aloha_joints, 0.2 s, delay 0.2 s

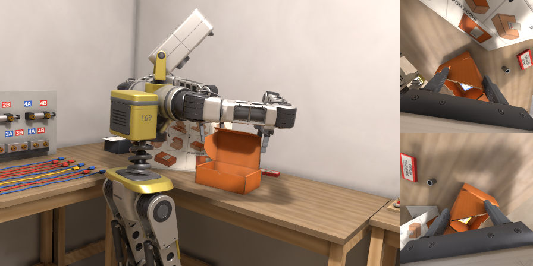R joints 87 44 -82 97 95 -90 86, 464 -169 185, -2 15 -99, -54 -83 -11, 81. L joints 102 32 -99 113 -84 76 -32, 392 57 185, 7 -12 -99, 92 -38 11, 79. Torso joints 466. Base. Camera -927 -1347 538, 65 74 -17, 75 -65 7
[1.783, 0.552, -1.733, 1.970, -1.470, 1.322, -0.565, 0.72, 1.522, 0.770, -1.433, 1.691, 1.651, -1.572, 1.494, 0.73, 0.466, 0.000, 0.000, 0.000]

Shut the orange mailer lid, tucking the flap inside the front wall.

[1.774, 0.561, -1.725, 2.012, -1.508, 1.270, -0.234, 0.67, 1.500, 0.795, -1.411, 1.716, 1.679, -1.543, 1.763, 0.67, 0.466, 0.000, 0.000, 0.000]
